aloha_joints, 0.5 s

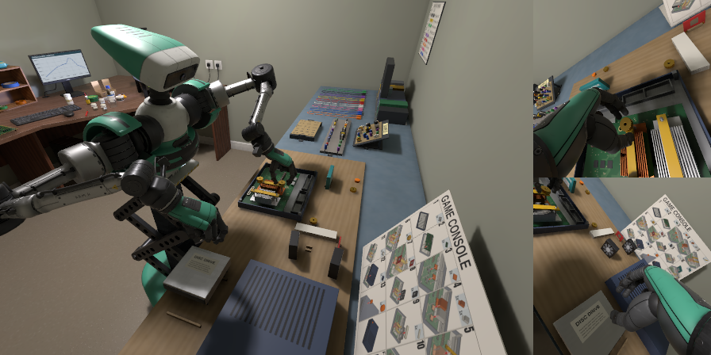R joints 111 105 -88 133 94 -64 5, 398 -324 163, 0 0 -100, 91 42 0, 32, tips 15 23 125, 23 71 126, 6 70 126, -10 40 66, -22 39 60. L joints 121 37 -115 125 61 -81 111, 468 90 79, 0 -1 -100, -95 -33 0, 31, tips 15 -24 125, 24 -70 126, 6 -70 125, -10 -40 66, -21 -39 59. Torso joints 204. Base. Camera 698 -702 644, -29 78 -55, 94 34 -1
[2.119, 0.648, -2.012, 2.179, 1.069, -1.415, 1.935, 0.33, 0.015, -0.024, 0.125, 0.024, -0.070, 0.126, 0.006, -0.070, 0.125, -0.010, -0.040, 0.066, -0.021, -0.039, 0.059, 1.939, 1.832, -1.537, 2.329, 1.633, -1.120, 0.085, 0.33, 0.015, 0.023, 0.125, 0.023, 0.071, 0.126, 0.006, 0.070, 0.126, -0.010, 0.040, 0.066, -0.022, 0.039, 0.060, 0.204, 0.000, 0.000, 0.000]

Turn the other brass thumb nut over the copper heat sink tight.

[2.067, 0.319, -1.988, 1.776, 1.551, -1.798, 2.691, 0.21, 0.015, -0.031, 0.124, 0.024, -0.064, 0.125, 0.006, -0.066, 0.125, -0.010, -0.040, 0.066, -0.021, -0.039, 0.059, 1.934, 1.831, -1.543, 2.328, 1.628, -1.113, 0.086, 0.33, 0.015, 0.023, 0.125, 0.023, 0.071, 0.126, 0.006, 0.070, 0.126, -0.010, 0.040, 0.066, -0.021, 0.039, 0.060, 0.207, 0.000, 0.000, 0.000]
